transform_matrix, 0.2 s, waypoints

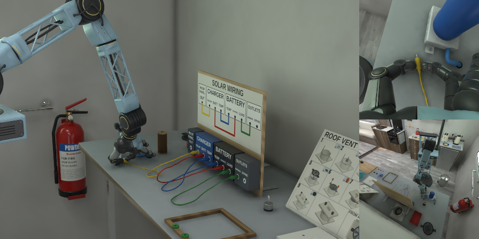R 701 145 10, 19 56 -81, 98 -8 17, 8, tips 0 -18 158, 30 125 157, 0 13 160, -30 125 157. Camera -490 -1793 780, 59 77 -25, 79 -61 0
matrix: -0.034 0.982 0.186 0.701 0.827 -0.077 0.557 0.145 0.561 0.173 -0.810 0.010; gripper: 0.008; thumb: 0.000 -0.018 0.158; index: 0.030 0.125 0.157; middle: 0.000 0.013 0.160; ring: -0.030 0.125 0.157

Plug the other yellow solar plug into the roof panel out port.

matrix: -0.034 0.982 0.187 0.701 0.827 -0.077 0.557 0.145 0.561 0.173 -0.810 0.010; gripper: 0.000; thumb: 0.000 -0.017 0.156; index: 0.030 0.124 0.158; middle: 0.000 0.010 0.158
